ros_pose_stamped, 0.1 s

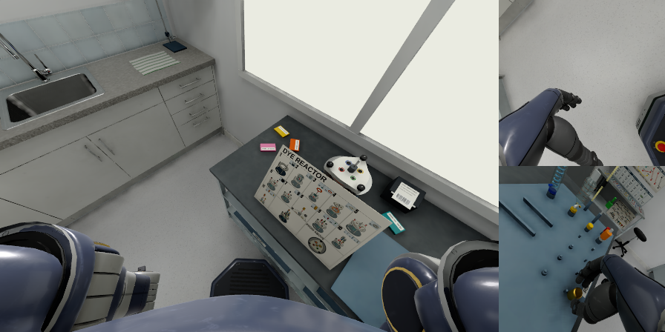R -17 -456 842, 0 0 -100, -57 -82 0, 27, tips 15 27 124, 23 69 125, 6 69 124, -10 40 66, -21 39 59. L 28 467 594, -38 -44 -81, -38 -72 57, 96, tips 15 12 123, 21 -106 124, 4 -106 125, -13 -107 122, -28 -104 102. Base. Camera 102 3 1571, 57 2 -82, 4 -100 0
right_pose: {position: {x: -0.0165, y: -0.4563, z: 0.8420}, orientation: {x: -0.954, y: 0.300, z: 0.001, w: 0.002}}
right_gripper: {position: 0.0268}
right_thumb: {thumb_x: 0.0154, thumb_y: 0.0271, thumb_z: 0.1237}
right_index: {index_x: 0.0234, index_y: 0.0688, index_z: 0.1250}
right_middle: {middle_x: 0.0065, middle_y: 0.0690, middle_z: 0.1244}
right_ring: {ring_x: -0.0098, ring_y: 0.0402, ring_z: 0.0656}
right_little: {little_x: -0.0213, little_y: 0.0389, little_z: 0.0591}
left_pose: {position: {x: 0.0283, y: 0.4675, z: 0.5941}, orientation: {x: 0.919, y: -0.248, z: -0.134, w: 0.276}}
left_gripper: {position: 0.0960}
left_thumb: {thumb_x: 0.0151, thumb_y: 0.0120, thumb_z: 0.1231}
left_index: {index_x: 0.0211, index_y: -0.1057, index_z: 0.1242}
left_middle: {middle_x: 0.0040, middle_y: -0.1062, middle_z: 0.1253}
left_ring: {ring_x: -0.0125, ring_y: -0.1069, ring_z: 0.1215}
left_little: {little_x: -0.0281, little_y: -0.1044, little_z: 0.1022}
base: {forward: 0.0000, left: 0.0000, turn_left: 0.000}

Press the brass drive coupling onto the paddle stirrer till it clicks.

right_pose: {position: {x: -0.0156, y: -0.4569, z: 0.8351}, orientation: {x: -0.954, y: 0.300, z: 0.000, w: 0.002}}
right_gripper: {position: 0.0291}
right_thumb: {thumb_x: 0.0154, thumb_y: 0.0231, thumb_z: 0.1247}
right_index: {index_x: 0.0234, index_y: 0.0708, index_z: 0.1260}
right_middle: {middle_x: 0.0065, middle_y: 0.0710, middle_z: 0.1253}
right_ring: {ring_x: -0.0098, ring_y: 0.0402, ring_z: 0.0666}
right_little: {little_x: -0.0212, little_y: 0.0397, little_z: 0.0595}
left_pose: {position: {x: 0.0282, y: 0.4675, z: 0.5941}, orientation: {x: 0.919, y: -0.248, z: -0.134, w: 0.276}}
